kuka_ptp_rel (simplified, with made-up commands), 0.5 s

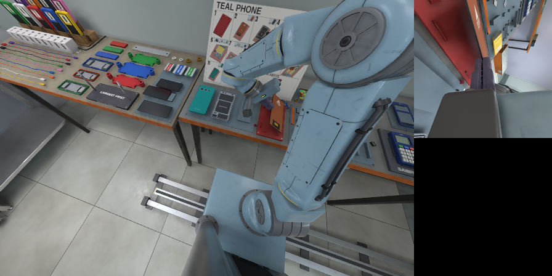R joints -17 23 22 117 -81 107 28, 415 83 891, 0 -82 -58, 0 -58 82, 1. Torso joints 342. Base. Camera 0 204 1310, 44 14 -89, 31 -95 0

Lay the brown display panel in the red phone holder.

PTP_REL {A1 -0.15, A2 1.67, A3 0.19, A4 0.74, A5 0.33, A6 -1.61, A7 2.86}
GRIP(0.0)
